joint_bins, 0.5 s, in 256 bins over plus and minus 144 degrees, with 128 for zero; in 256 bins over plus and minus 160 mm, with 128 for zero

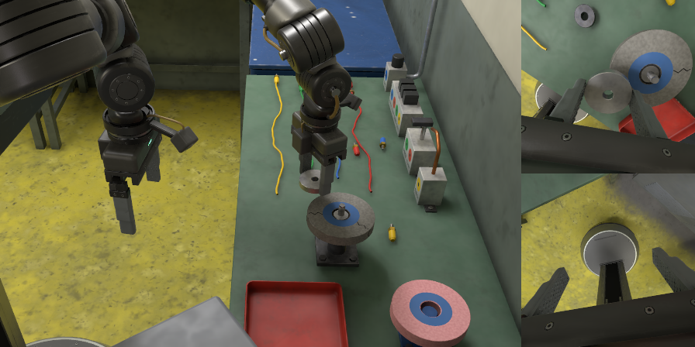R joints 121 10 -107 127 -63 17 -153, 381 -71 253, 0 0 -100, 0 -100 0, 110. L joints 101 9 -120 68 -67 21 7, 630 153 150, 1 0 -100, 60 -80 0, 58. Torso joints 808. Camera 657 -711 842, -12 77 -62, 99 16 1

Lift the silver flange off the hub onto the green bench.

128 128 128 128 128 128 128 255 122 135 129 141 131 117 133 121 128
